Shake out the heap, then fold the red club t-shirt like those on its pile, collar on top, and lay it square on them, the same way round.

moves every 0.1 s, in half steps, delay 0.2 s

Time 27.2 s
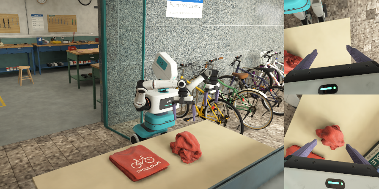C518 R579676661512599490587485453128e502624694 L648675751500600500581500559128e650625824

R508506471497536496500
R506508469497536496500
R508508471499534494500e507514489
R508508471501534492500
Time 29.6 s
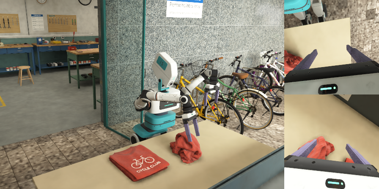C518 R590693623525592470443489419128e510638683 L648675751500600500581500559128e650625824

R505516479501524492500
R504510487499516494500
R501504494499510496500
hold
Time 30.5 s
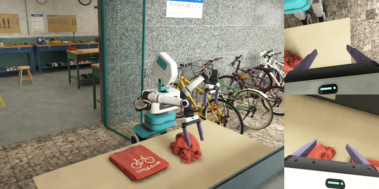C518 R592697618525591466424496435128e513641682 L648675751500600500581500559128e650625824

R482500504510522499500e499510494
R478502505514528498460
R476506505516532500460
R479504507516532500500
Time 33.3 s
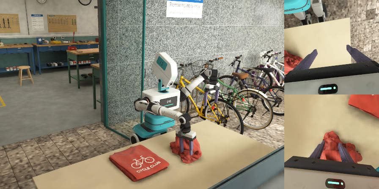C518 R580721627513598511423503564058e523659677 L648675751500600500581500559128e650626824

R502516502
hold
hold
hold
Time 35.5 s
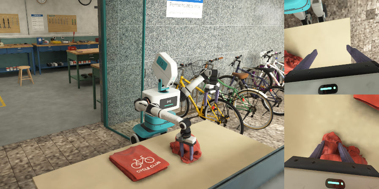C518 R581731628513599511423503564058e521663676 L648675751500600500581500559128e650626824

R500500500500500500497
hold
R500500500500500500497
hold
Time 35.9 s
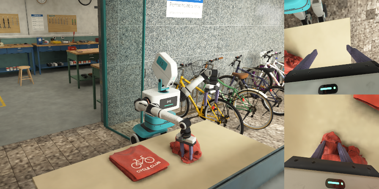C518 R581731628513599511423503564053e521663676 L648675751500600500581500559128e650626824

R500500498500500500497
hold
R500500500500500500497
hold
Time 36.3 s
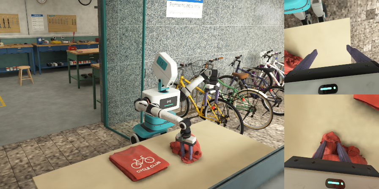C518 R581731628513599511423503564047e521663676 L648675751500600500581500559128e650626824

R500500500500500500497
hold
R500500500500500500497
hold
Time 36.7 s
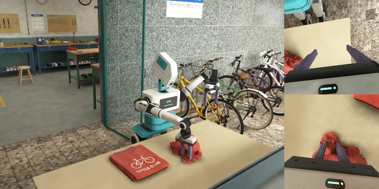C518 R581731628513599511423503564041e521663676 L648675751500600500581500559128e650626824

R500500500500500500497
hold
R500500500500500500497
hold
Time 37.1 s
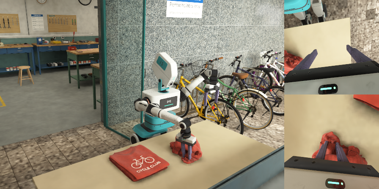C518 R581731628513599511423503564035e521663676 L648675751500600500581500559128e650626824

R500502500500500500497
hold
R500500500500500500497
hold
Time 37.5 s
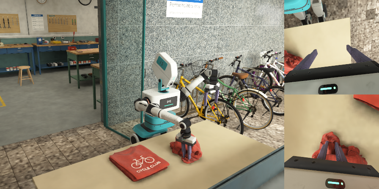C518 R581731628513599511423503564029e521663676 L648675751500600500581500559128e650626824

R500500500498500500497
hold
R500500500500500500497
hold
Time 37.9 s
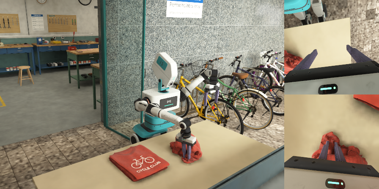C518 R581731628513599510423504564023e521662676 L648675751500600500581500559128e650626824

R500500500500500500497
hold
R500500500500500500497
hold
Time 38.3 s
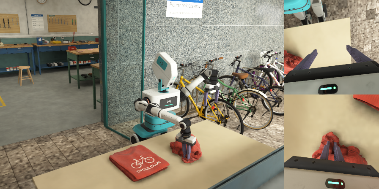C518 R581731628513599510423504564017e521662676 L648675751500600500581500559128e650626824

R502500500500500500497
hold
R500502500500500500497
hold
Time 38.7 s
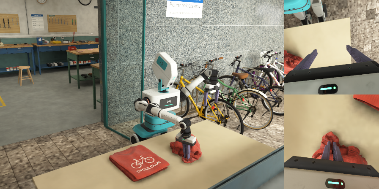C518 R582731628513599510423504564012e521662676 L648675751500600500581500559128e650626824

R500500500500500500497
R500500500
hold
hold
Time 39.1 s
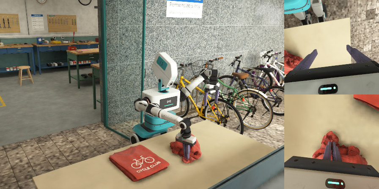C518 R581731628513599510423504564006e521662676 L648675751500600500581500559128e650626824

hold
R498476500
R498450502
R499424506
R499410508500500500490
R499408510
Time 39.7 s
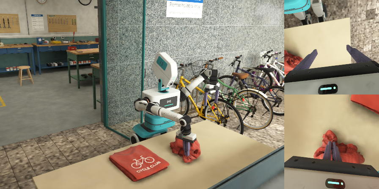C518 R581724628513599510423504564006e521660676 L648675751500600500581500559128e650626824

R500414512500498500500
R499420510492494497500e488450516
R499426510481488496500e457436514
R500432512477484495500e445438514
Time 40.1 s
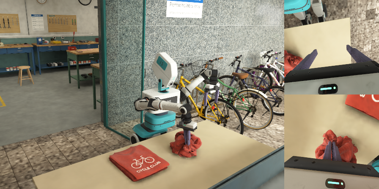C518 R581704630514599509422505563005e524653680 L648675751500600500581500559128e650625824

R504436512477482493500
R504438512477482493500
R506440515477482493500
R506442517475482493500
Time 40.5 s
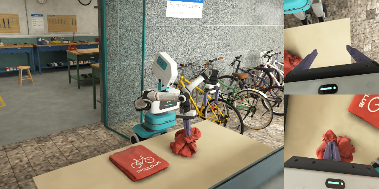C518 R581689633518598493416518551005e514640683 L648675751500600500581500559128e650625824

R506442517475482493500
R509442519475482493500
R509444519475482493500
R509446519475482493500
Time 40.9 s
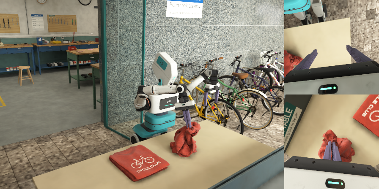C518 R583676637524594478411531534005e504631687 L648675751500600500581500559128e650625824

R509444519475482493500
R511442521475482493500
R511442521475484493500e475476526
R511442519477484493500
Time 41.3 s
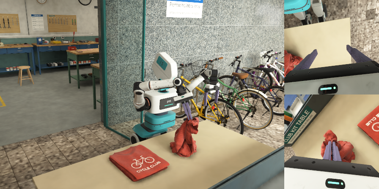C518 R585663641533587463410540515005e496626691 L648675751500600500581500559128e650625824

R513440518475482495500
R513438518473482496500
R513438518473484498500
R513436518474484500500
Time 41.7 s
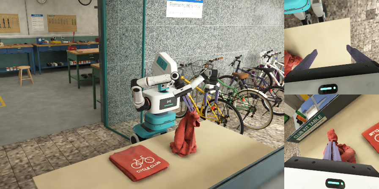C518 R587650645542577452411545495005e491622696 L648675751500600500581500559128e650625824

R512436516474484500500e493496505
R510436517474484500500e492498503
R510436517474484500500
R515434520471484498500
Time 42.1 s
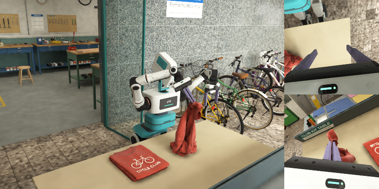C518 R590636649549566443413542475005e489619699 L648675751500600500581500559128e650625824

R515434520472484500500
R515434520472484500500
R515434520472484500500e500500498
R515434520474484500500
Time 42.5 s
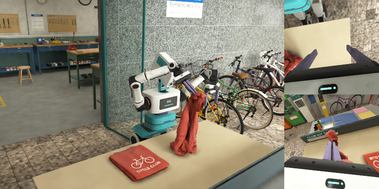C518 R593621653556554437417535457005e488617702 L648675751500600500581500559128e650625824

R514434516474484500500
R515432520471482498500
R515432522471484498500
R515432520474484500500
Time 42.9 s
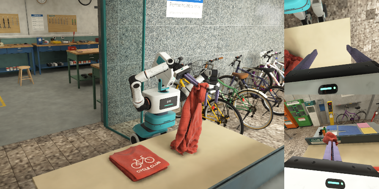C518 R596609657563542434422526443005e488617703 L648675751500600500581500559128e650625824

R519432522474484500500
R519432522471484498500e511504494
R517436522472484500500
R512450516480488499500
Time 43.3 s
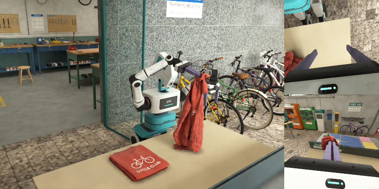C518 R600592663572527436432511428005e489616704 L648675751500600500581500559128e650625824

R510464513486492498500
R505480505492494499500
hold
hold
